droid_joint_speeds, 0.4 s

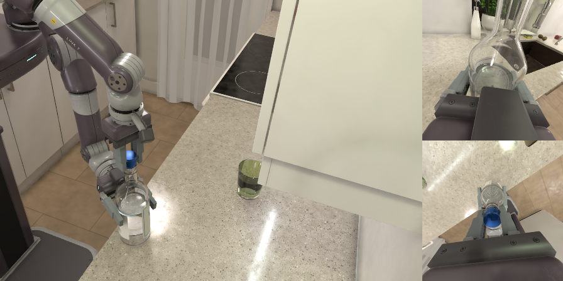R joints -8 51 5 75 1 49 -148, 558 -120 272, -1 1 -100, -41 -91 0, 33. L joints -32 85 23 61 1 -67 -1, 575 -128 116, 84 -51 -20, -52 -85 -1, 83. Torso joints 982. Camera 905 -688 857, -21 76 -62, 94 34 9

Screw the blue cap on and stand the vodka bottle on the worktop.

[0.00, 0.01, 0.00, -0.01, 0.00, 0.00, 0.00, 1.00, 0.00, 0.00, 0.00, 0.00, 0.00, 0.00, 0.00, 0.22, 0.000]
